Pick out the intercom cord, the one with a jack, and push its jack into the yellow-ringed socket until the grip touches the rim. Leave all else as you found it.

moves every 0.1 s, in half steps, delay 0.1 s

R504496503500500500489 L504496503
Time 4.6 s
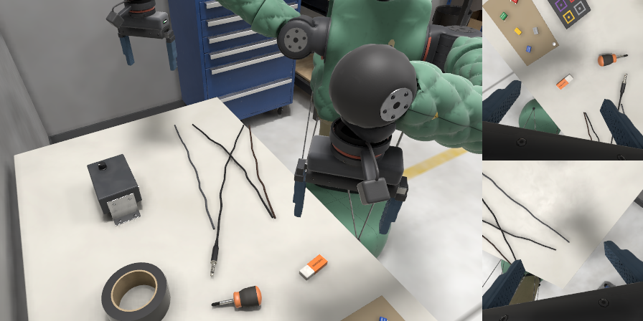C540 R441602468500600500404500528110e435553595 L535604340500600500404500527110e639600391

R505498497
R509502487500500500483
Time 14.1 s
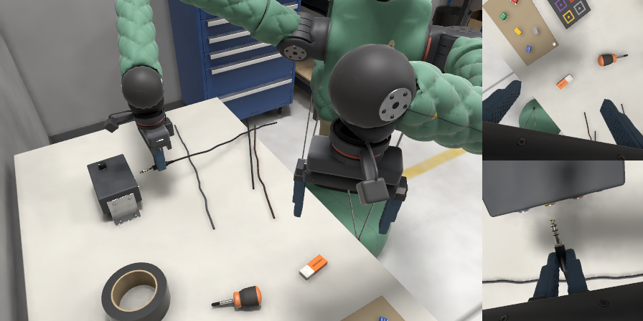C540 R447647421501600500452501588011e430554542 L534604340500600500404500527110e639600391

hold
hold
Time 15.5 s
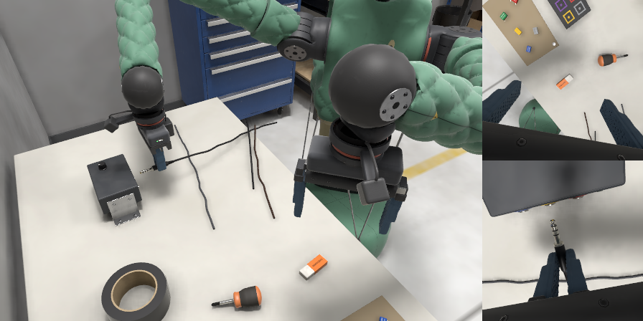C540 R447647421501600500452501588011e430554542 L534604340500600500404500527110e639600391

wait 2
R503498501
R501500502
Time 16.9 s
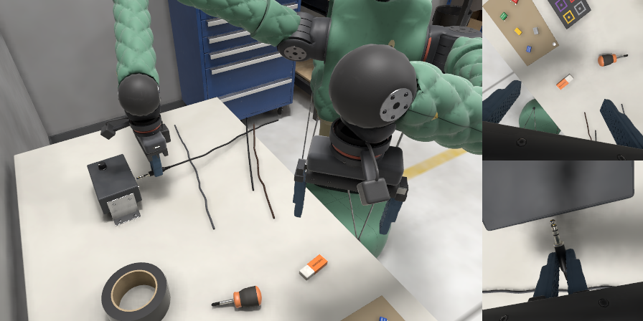C540 R445650420500600500452500588011e429555540 L535604340500600500404500527110e639600391

R491496495
R491496495
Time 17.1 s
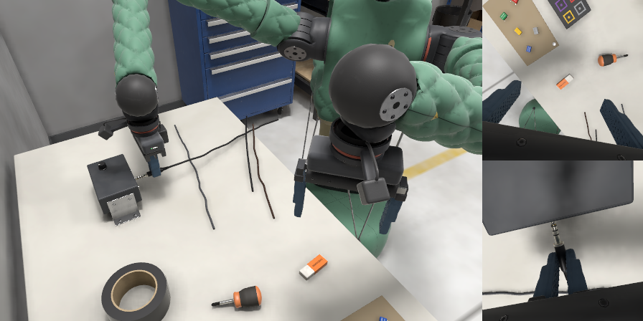C540 R444650419500600500452500588011e429555540 L535604340500600500404500527110e639600391

R491496495
R492494497
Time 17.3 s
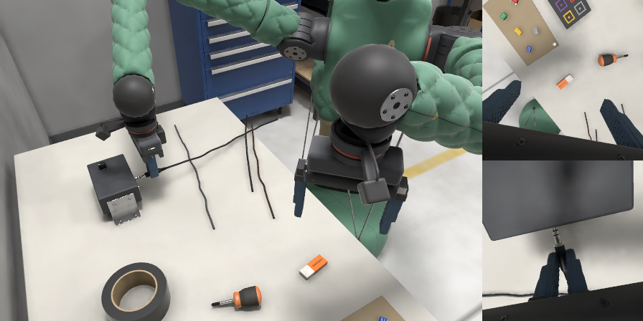C540 R442651419500600500452500588011e429555539 L535604340500600500404500527110e639600391

R491494495
R490496494
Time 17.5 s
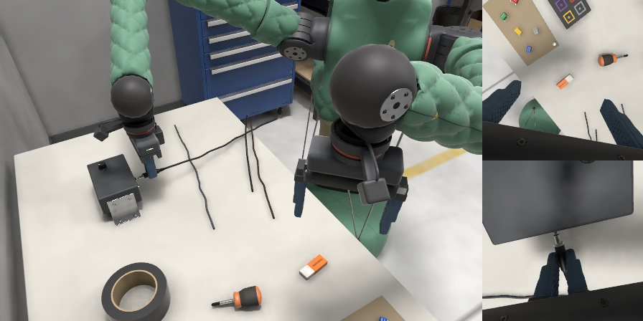C540 R442650418500600500452500588011e429555539 L535604340500600500404500527110e639600391

R490496494
R490496494
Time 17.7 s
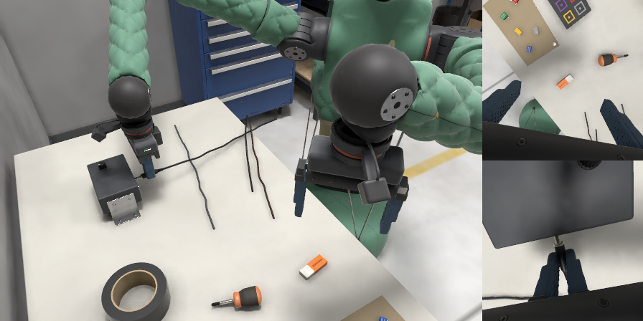C540 R440650418500600500452500588011e429555538 L535604340500600500404500527110e639600391

R488496494
R486496493
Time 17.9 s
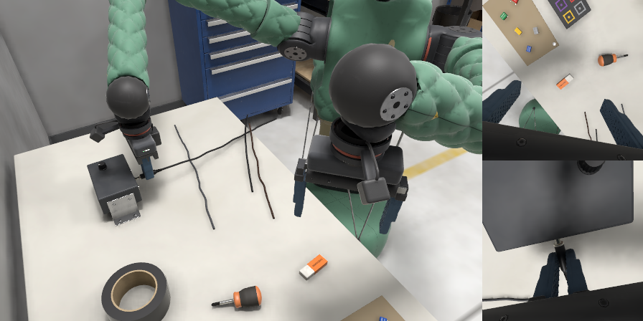C540 R440650417500600501452500588011e429556538 L535603340500600500404500527110e639600391

R482496491
R484496490
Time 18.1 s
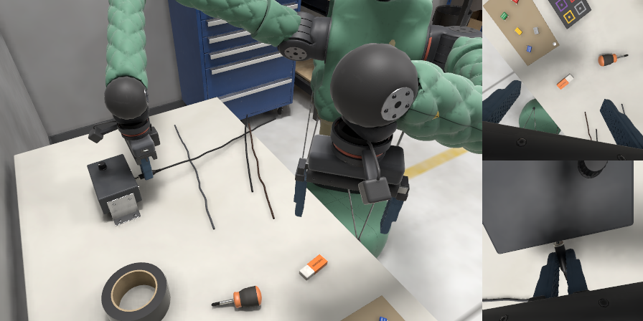C540 R439650417501600501452500588011e429556537 L535604340500600500404500527110e639600391

R488496493
R491496495
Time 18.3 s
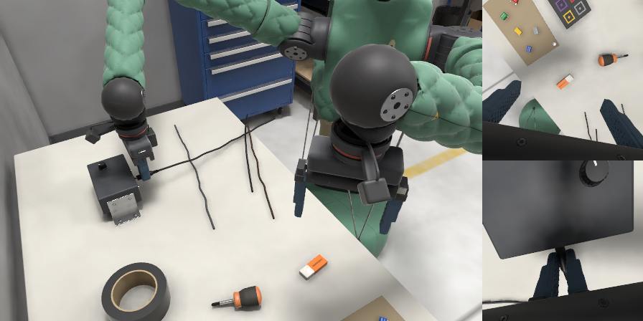C540 R438650416501600501452500588011e429556537 L534604340500600500404500527110e639600391

R491496495
hold
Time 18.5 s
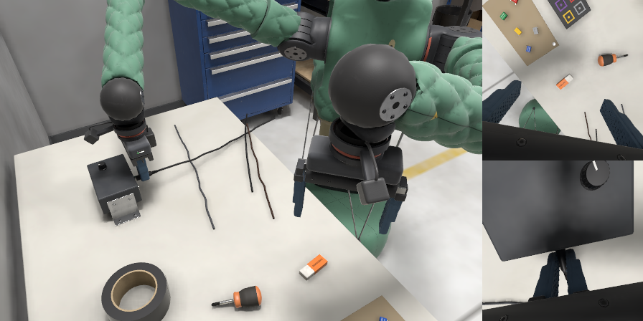C540 R437650416501600501452500588011e429556537 L535604340500600500404500527110e639600391

hold
hold
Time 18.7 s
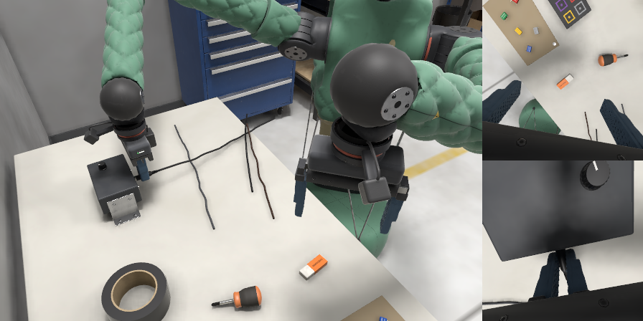C540 R437650416501600501452500588011e429556537 L535603340500600500404500527110e639600391

hold
R495496498
R500496500
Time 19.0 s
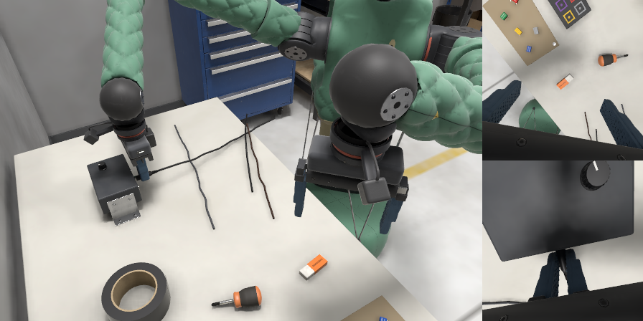C540 R437650416501600501452500588011e429556537 L535604340500600500404500527110e638600391

R503496501
hold
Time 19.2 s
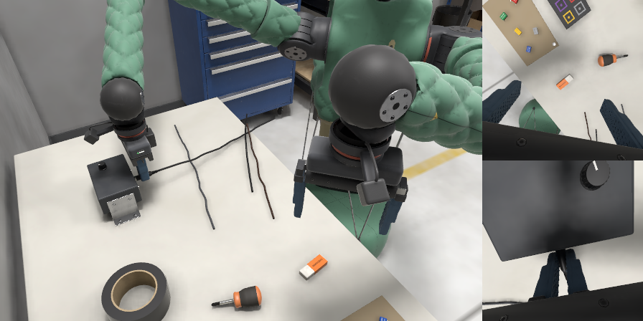C540 R437650416501600501452500588011e429556537 L534604340500600500404500527110e638600391

R504496503
hold
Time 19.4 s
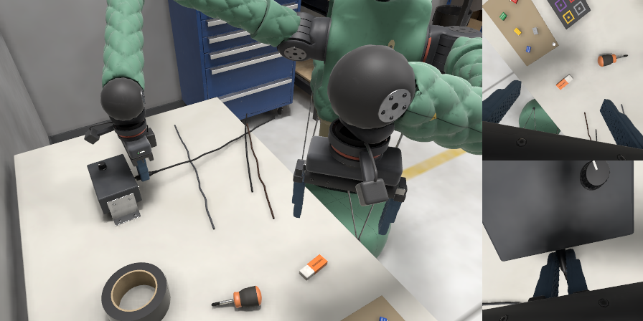C540 R437651416500600500452500588011e429556537 L534604340500600500404500527110e639600391

hold
hold
hold
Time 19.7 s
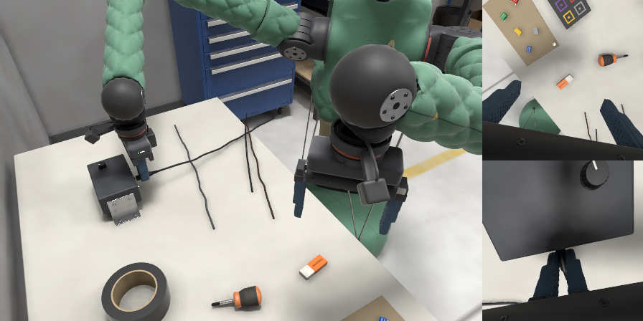C540 R437651416500600500452500588011e429556538 L535604340500600500404500527110e639600391

R504494503500500500524
hold
hold
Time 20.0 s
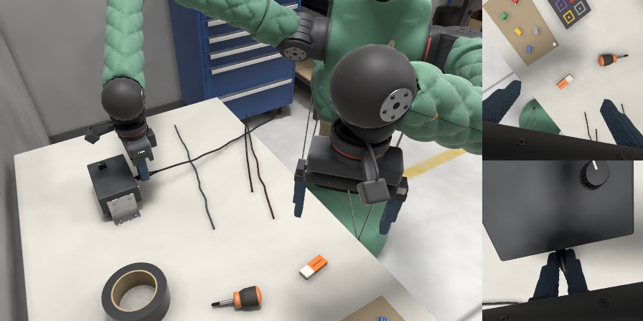C540 R437651416500600500452500588012e429556538 L535604340500600500404500527110e639600391

hold
hold
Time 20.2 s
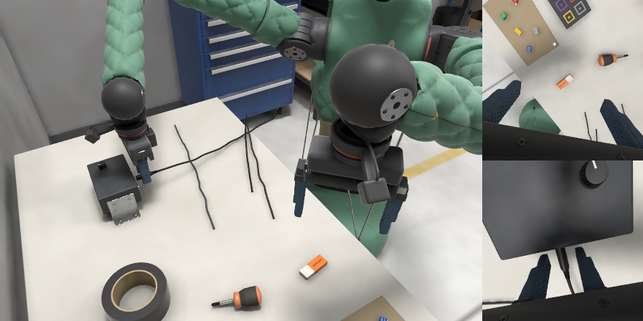C540 R438650416500600500452500588035e429556538 L535604340500600500404500527110e639600391

hold
R503494501
R503486501
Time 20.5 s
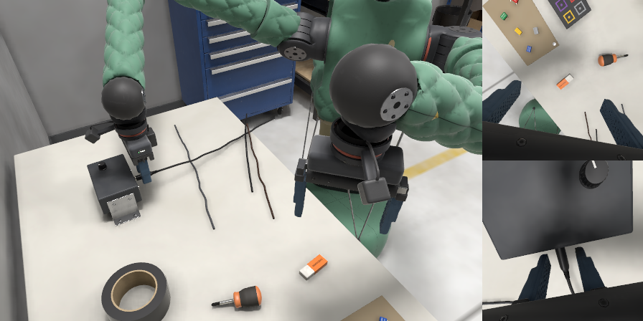C540 R438650416500600500452500588035e429556538 L535604340500600500404500527110e639600391

R503470501
R504454503
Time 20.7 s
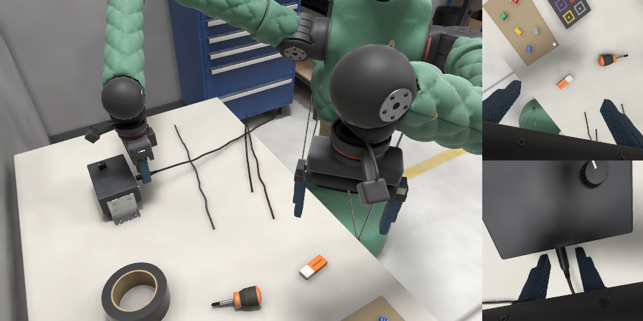C540 R438650416500600500452500588035e429556538 L534604340500600500404500527110e639600391

R507440506
R512430507
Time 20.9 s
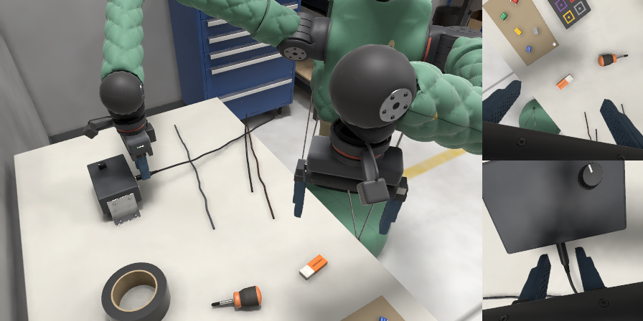C540 R438646416500600500452500588035e430554539 L534604340500600500404500527110e639600391

R519424511
R523426511
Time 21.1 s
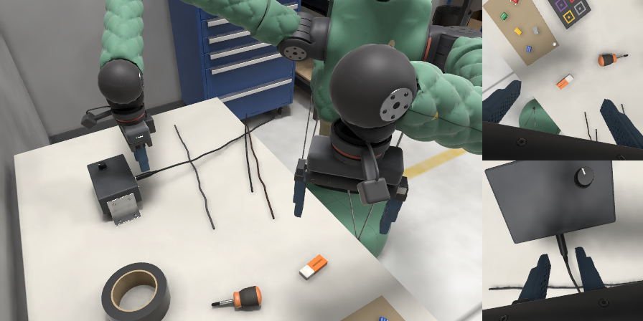C540 R439637417500600500452500588035e431551542 L535604340500600500404500527110e639600391

R522436514
R521446512
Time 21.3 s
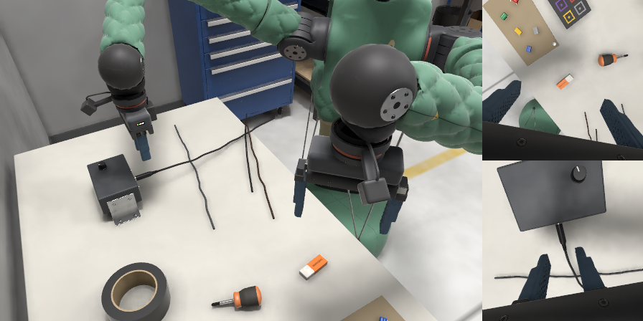C540 R441632418500600500452500588035e432550543 L535604340500600500404500527110e639600391

R518462509
R514474507
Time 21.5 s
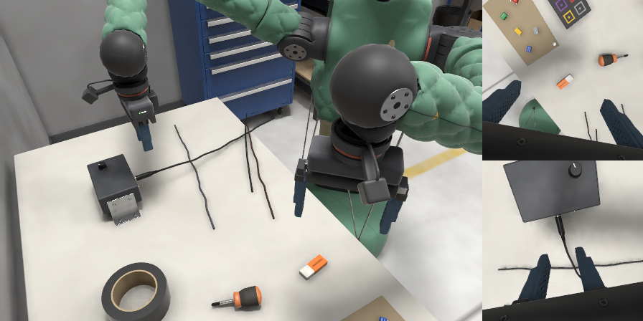C540 R443626419500600500452500588035e433548544 L535604340500600500404500527110e639600391

R509484505
R504490505
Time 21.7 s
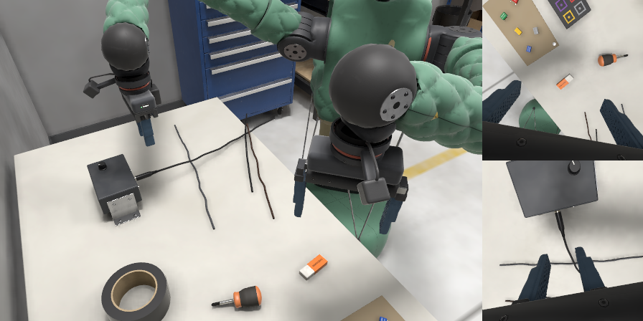C540 R444624419500600500452500588035e433547545 L535604340500600500404500527110e639600391

hold
hold
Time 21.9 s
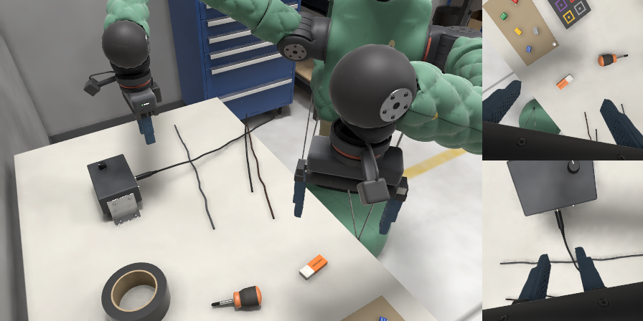C540 R444623420500600500452500588035e433547545 L535604340500600500404500527110e639600391

hold
L501498511501506502490e487498502
L494498520499516503483e495494503
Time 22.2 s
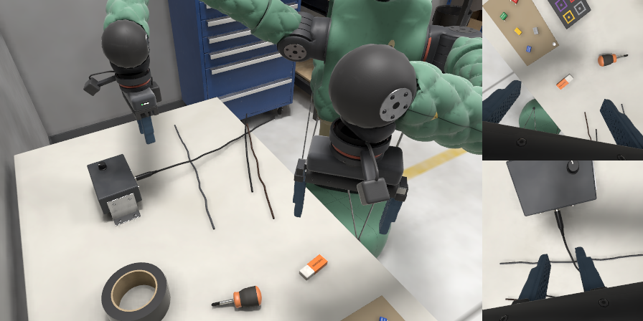C540 R444623420500600500452500588035e433547545 L534604340500600500404500527110e639600391

L487500537500532504500e501480502
L480500551501548506486e511468504
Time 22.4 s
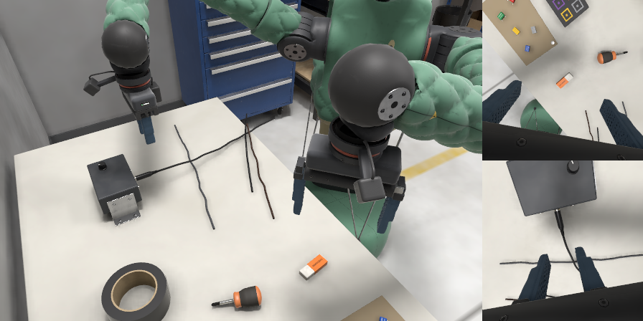C540 R444623420500600500452500588035e433547545 L534604341500600500405500532100e640599391

L476500560500560509500e518454505
L474504561501566511493e514454507
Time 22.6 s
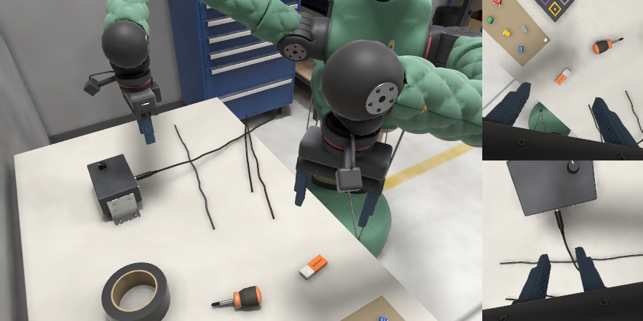C540 R444623420500600500452500588035e433547545 L531604348497600500414497551086e644593391

L475504563502570510500e500478504
L476506560502572510493e487510500
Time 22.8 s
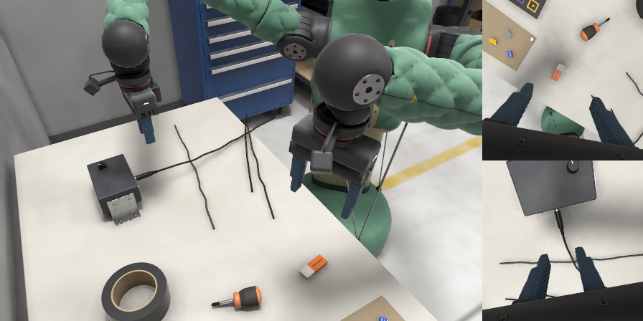C540 R444623420500600500452500588035e433547545 L529605353495600501425496566079e646590391

L475506559502572510500e481528498
L476506556501570511493e479530497
